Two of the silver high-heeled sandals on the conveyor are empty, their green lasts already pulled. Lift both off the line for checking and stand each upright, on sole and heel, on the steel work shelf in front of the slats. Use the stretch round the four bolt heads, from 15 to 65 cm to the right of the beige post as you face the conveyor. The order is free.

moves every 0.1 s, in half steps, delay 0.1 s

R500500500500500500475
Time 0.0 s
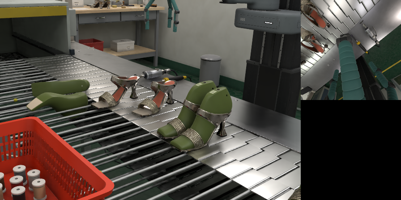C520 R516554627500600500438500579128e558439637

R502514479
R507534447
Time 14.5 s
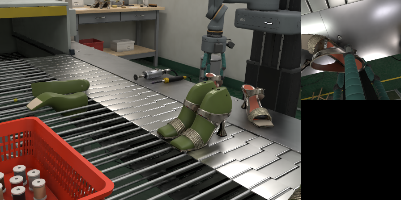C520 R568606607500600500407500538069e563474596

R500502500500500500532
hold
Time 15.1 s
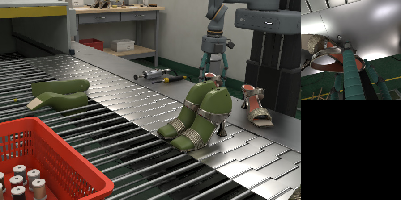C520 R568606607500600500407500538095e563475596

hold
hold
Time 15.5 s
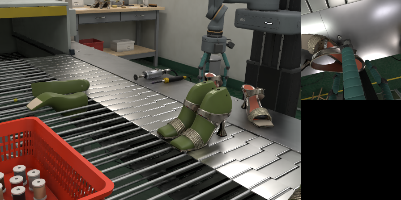C520 R568606607500600500407500538103e563475596

R500424500500500500525e529416575
R501406503e535402595
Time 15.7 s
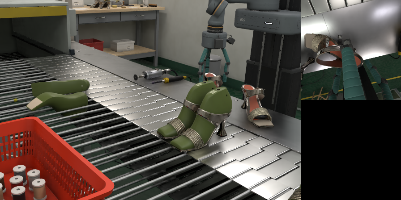C520 R568600606500600500407500538103e565469599

R502402501e537408596
R500410500e533422587
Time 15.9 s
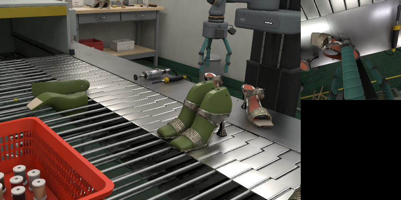C520 R568589607500600499407500538110e569459610

R500434500e524446564
R500470500
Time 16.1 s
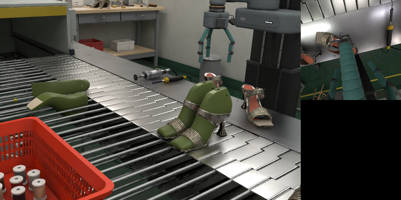C520 R568580607499600499407500538127e573450619

hold
hold
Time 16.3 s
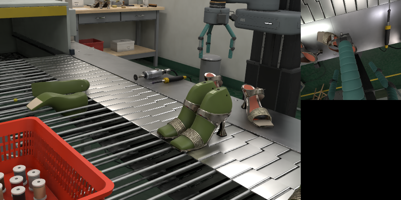C520 R568578607500600500407500538128e574447623

hold
hold
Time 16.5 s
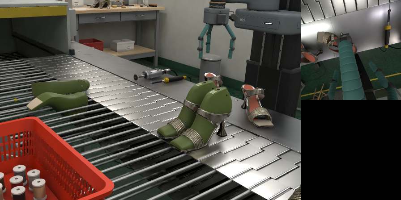C520 R568578607500600500407500538128e574447623

hold
hold
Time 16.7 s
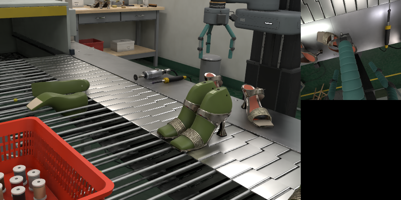C520 R568578607500600500407500538128e574447623

hold
hold
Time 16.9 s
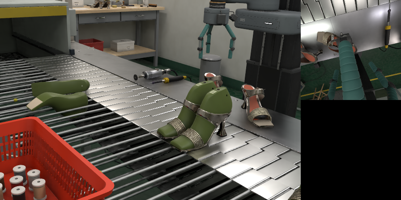C520 R568578607500600500407500538128e574447623

hold
hold
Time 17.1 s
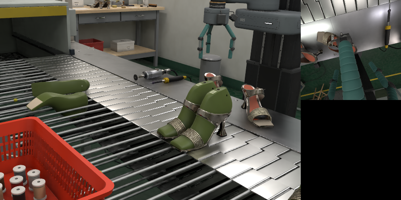C520 R568578607500600500407500538128e574447623

hold
hold
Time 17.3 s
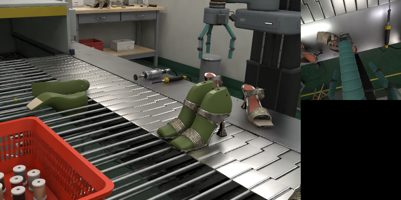C520 R568578607500600500407500538128e574447623

done
